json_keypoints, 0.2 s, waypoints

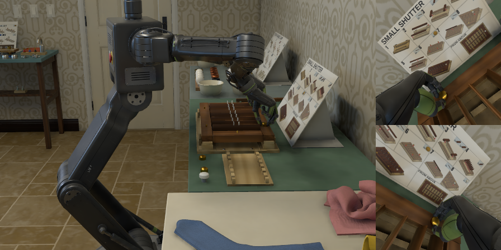R 481 -139 67, 2 -1 -100, 94 -34 2, 16, tips 13 31 124, 24 62 126, 6 61 125, -10 41 57, -21 40 52. L 548 115 69, 1 0 -100, -94 34 -1, 13, tips 17 -31 124, 24 -64 126, 5 -55 123, -10 -41 57, -22 -41 52. Base. Camera -208 -1700 588, 23 93 -30, 97 -25 -2
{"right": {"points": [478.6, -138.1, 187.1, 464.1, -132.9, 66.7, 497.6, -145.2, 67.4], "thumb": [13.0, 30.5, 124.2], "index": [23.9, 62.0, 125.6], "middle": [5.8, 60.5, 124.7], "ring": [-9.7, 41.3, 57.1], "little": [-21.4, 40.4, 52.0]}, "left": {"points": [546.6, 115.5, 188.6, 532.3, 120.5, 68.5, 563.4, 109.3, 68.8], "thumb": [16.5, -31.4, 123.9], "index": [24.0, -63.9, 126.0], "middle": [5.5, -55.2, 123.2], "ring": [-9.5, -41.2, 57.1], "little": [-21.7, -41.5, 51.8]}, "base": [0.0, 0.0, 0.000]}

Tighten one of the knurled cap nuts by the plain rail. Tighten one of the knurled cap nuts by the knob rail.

{"right": {"points": [480.2, -138.0, 187.8, 472.8, -135.8, 67.6, 492.2, -142.8, 68.1], "thumb": [19.0, 54.5, 115.2], "index": [21.9, 49.0, 120.6], "middle": [5.8, 52.5, 120.7], "ring": [-10.5, 42.0, 56.6], "little": [-21.0, 40.2, 52.3]}, "left": {"points": [546.8, 113.0, 188.7, 538.9, 115.1, 68.6, 557.7, 108.4, 68.9], "thumb": [15.5, -53.4, 115.9], "index": [22.0, -47.9, 121.0], "middle": [5.6, -52.6, 122.1], "ring": [-9.6, -41.5, 56.1], "little": [-21.4, -41.4, 51.6]}}
